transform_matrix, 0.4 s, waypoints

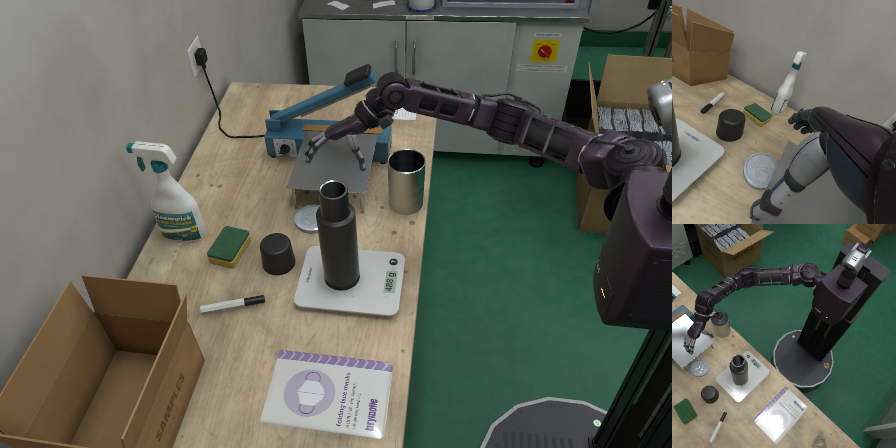R 636 -286 1065, 14 36 -92, 98 7 18, 81, tips 13 -20 99, 18 99 98, 3 99 100, -11 99 97, -24 97 79. Camera 396 711 1916, 17 -68 -71, -98 -17 -7
matrix: -0.124 0.982 0.141 0.636 0.932 0.066 0.357 -0.286 0.341 0.176 -0.923 1.065; gripper: 0.081; thumb: 0.013 -0.020 0.099; index: 0.018 0.099 0.098; middle: 0.003 0.099 0.100; ring: -0.011 0.099 0.097; little: -0.024 0.097 0.079

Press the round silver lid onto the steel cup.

matrix: -0.218 0.971 0.095 0.677 0.973 0.223 -0.052 -0.264 -0.071 0.081 -0.994 1.034; thumb: 0.013 -0.020 0.098; ring: -0.011 0.098 0.097; little: -0.024 0.096 0.080
